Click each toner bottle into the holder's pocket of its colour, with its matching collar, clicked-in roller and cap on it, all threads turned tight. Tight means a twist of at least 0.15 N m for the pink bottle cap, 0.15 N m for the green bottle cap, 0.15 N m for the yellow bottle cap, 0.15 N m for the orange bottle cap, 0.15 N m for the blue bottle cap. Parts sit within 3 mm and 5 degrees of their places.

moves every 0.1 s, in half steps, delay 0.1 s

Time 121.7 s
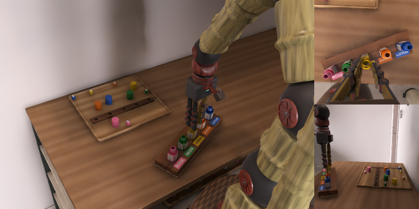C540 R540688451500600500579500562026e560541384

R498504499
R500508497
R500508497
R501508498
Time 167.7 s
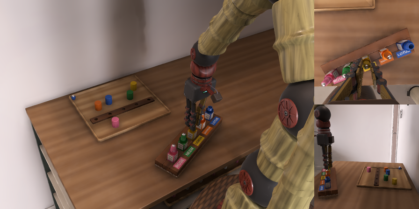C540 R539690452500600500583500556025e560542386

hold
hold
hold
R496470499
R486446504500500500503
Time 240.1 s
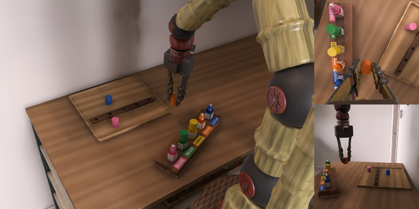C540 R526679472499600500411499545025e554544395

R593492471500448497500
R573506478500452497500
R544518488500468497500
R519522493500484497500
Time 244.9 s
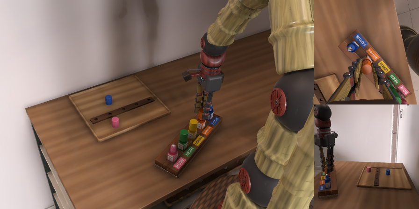C540 R548689466500600499510499400025e561544394

R500498497500612500500
R500498497500612500500
R501498496500612500500
R501498496500604500510
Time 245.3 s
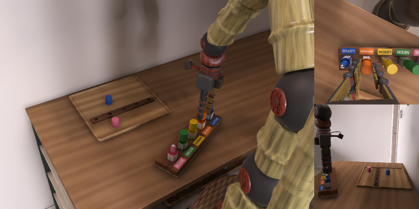C540 R548689466500600499433500426025e561544394

R501498496500564500509
R501498496500524500500
hold
hold
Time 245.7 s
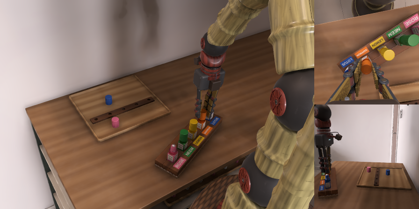C540 R548689466500600500409500458026e562544394

hold
R500496500500492500500
R500496500500452500500
R501496498500410500500
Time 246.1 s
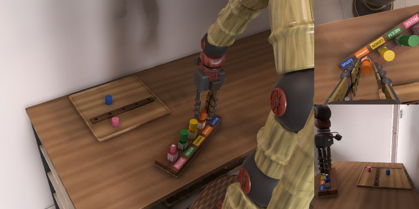C540 R548689466500600499412500452034e561545394

R500496497502392501500
R500496497502388501500
R500496497501388498500
R501498498501388498500
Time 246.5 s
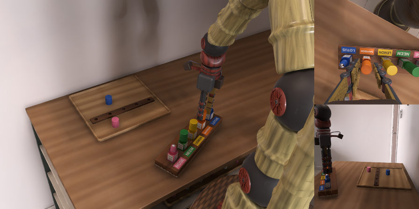C540 R548689466500600500463499407034e562544394

R500498497500388500500
R501496496500388500500
R501496498500388500500
R501496498500388500500
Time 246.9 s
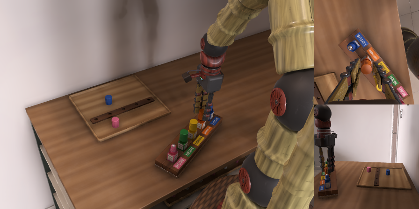C540 R548689465500600500553500415034e561544394

R500498497500388500500
R500496497500388500500
R500496497500388500500
R501496498500388500500
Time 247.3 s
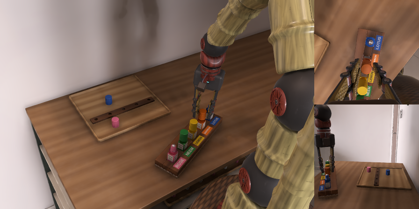C540 R548689466500600500596500472034e561544394

R503498497500388500500
R500498497500388500500
R500496497500388500500
R500496497502388501500
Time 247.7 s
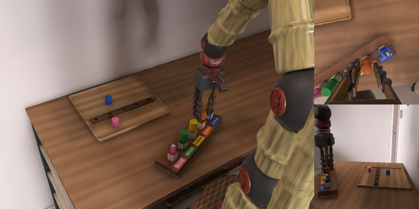C540 R548689466500600499585500553034e561545394

R500496497502388501500
R501498496501388498500
R501496498501388498500
R500496497500388500500
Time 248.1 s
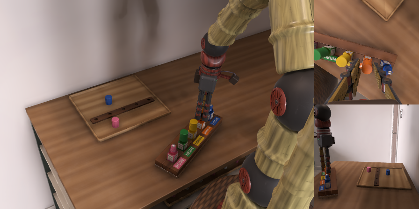C540 R548689466500600500518500598034e561544394

R500496497500388500500
R500498497500388500500
R501498498500388500500
R501496498502388501500
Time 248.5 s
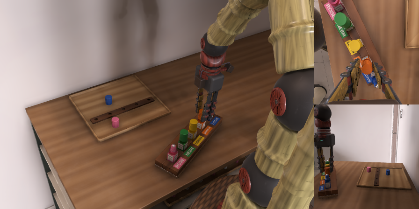C540 R548689466500600499439501579034e561544394

R500496497502388501500
R501496496500396500500
R500498497500434500500
hold
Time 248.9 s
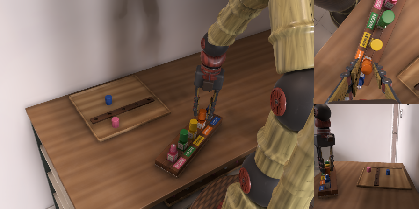C540 R548689465500600499401500510034e562544394

hold
R501496496501500498486
hold
R500496497
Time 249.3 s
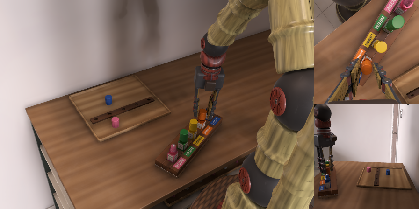C540 R548689466500600500400500499034e561544394

hold
hold
hold
hold
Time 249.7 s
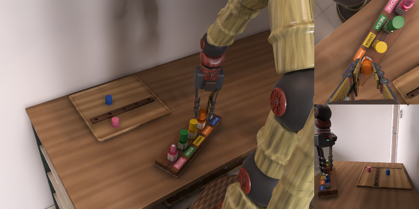C540 R548689466501600500400501499026e561544394

hold
R501496498500500500493
hold
hold
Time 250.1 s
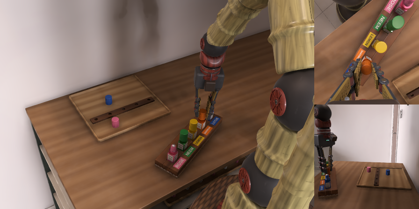C540 R548689466501600500400501499025e561544394

R501496498502546501500
R501496498500594500500
R501496498500612500500
R503496497500612500500
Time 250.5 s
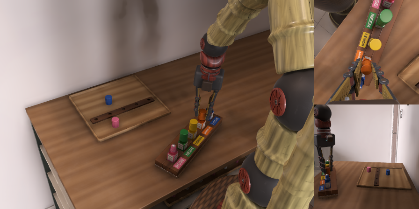C540 R548689466501600500405501532025e561544394

R503496497500612500500
R503496497500612500500
R503496497500612500500
R503496497500612500500
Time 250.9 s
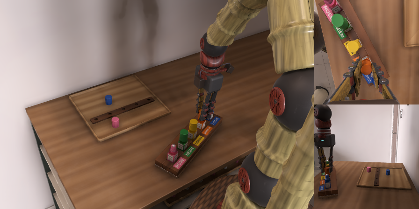C540 R548689466500600500460501592025e561544394

R504496495500612500500
R504496495500612500500
R502496494500614500500
R502496494500614500500
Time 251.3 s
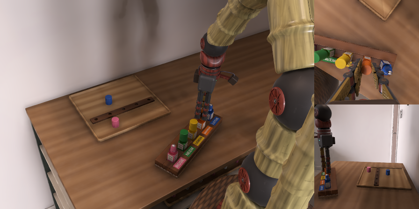C540 R548689466500600500541500591025e561544394

R502496494500612500500
R502496494500612500500
R502496494498612499500
R501496493498612499500
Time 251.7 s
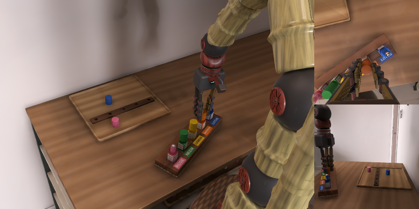C540 R548689466500600500595500530025e562544394

R501496493500612500500
R500496494499612502500
R500496494499612502500
R500496494499612502500
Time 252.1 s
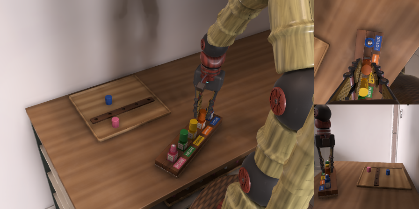C540 R548690466500600500581500441025e561544394

R500496494500614500500
R500496494500614500500
R498496496499612502500
R498496496499612502500
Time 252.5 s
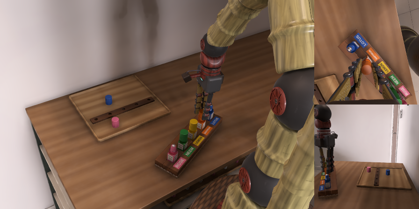C540 R548690466501600500510500401025e561544395

R500496497500612500500
R500496497500612500500
R500496497500612500500
R500496497500604500510
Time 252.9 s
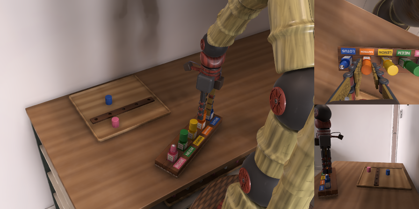C540 R548690466500600500433500426025e561545395

R500496497500566500509
hold
R500496497500504500500
hold
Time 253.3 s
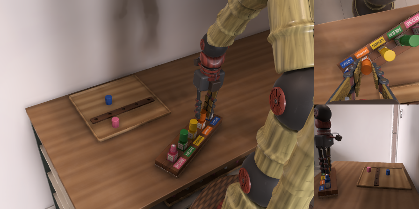C540 R548690466500600500410500457026e561545395

hold
R501498498500494500500
R501498498500462500500
R501496496502428501500
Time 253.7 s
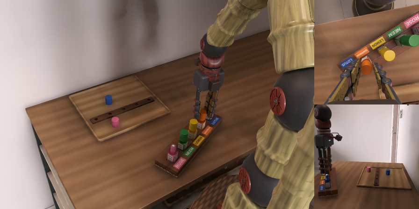C540 R548690466500600499410500456034e561545395

R501496496502414501500
R500496497500410500500
R501498498500410500500
R501498498500410500500
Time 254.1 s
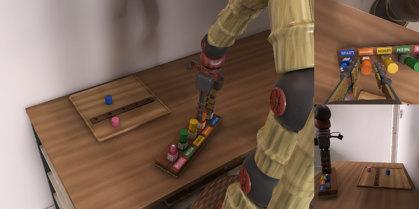C540 R548690465500600500450500414034e561545395

R500496497500410500500
R500496497500410500500
R500496497500410500500
R500498497500416500500
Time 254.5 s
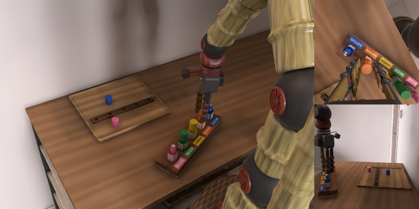C540 R548690466500600499514499401034e561545395

R500496497500448500500
R501496496500482500500
hold
R501498498502500501486
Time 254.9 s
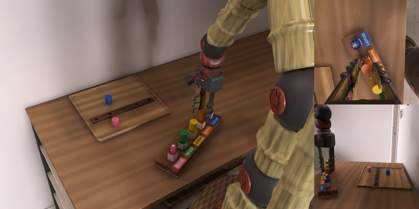C540 R548690466500600499552499415034e561545395

hold
hold
R500496497
hold
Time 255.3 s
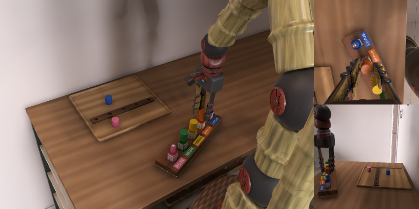C540 R548690466500600500552500415034e561545395

hold
hold
hold
R501496496500508500493
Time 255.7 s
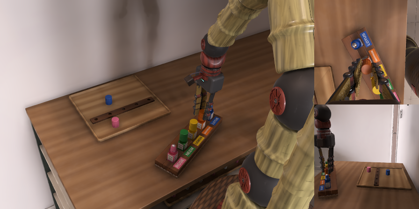C540 R548690466500600500552500415025e561545395

R501496496500542500504
R501496496500576500500
R501496496500594500500
R501496496498600499500
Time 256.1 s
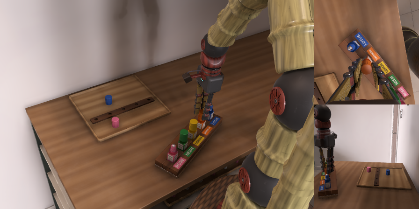C540 R548690466500600500517500401025e561544395

R501496496498600499500
R501496496500592500500
R501496496500560500500
hold
